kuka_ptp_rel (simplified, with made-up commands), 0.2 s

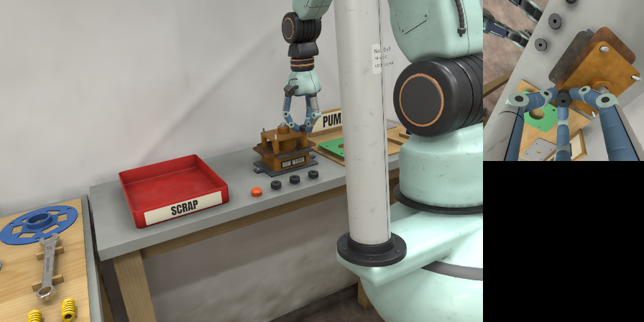R joints 0 12 121 0 40 -6, 385 -1 108, -1 0 -100, 99 10 -1, 19, tips 0 -17 146, 15 10 146, -16 8 146. Torso joints 280. Base. Camera -411 515 408, 86 -35 -38, -41 -91 -9

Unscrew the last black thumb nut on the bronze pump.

PTP_REL {A1 0.20, A2 -0.04, A3 0.05, A4 0.55, A5 0.07, A6 -26.25}
GRIP(4.4)
SET_index({index_x 1.2, index_y -0.9, index_z 1.3})
SET_middle({middle_x 0.7, middle_y 1.3, middle_z 0.1})
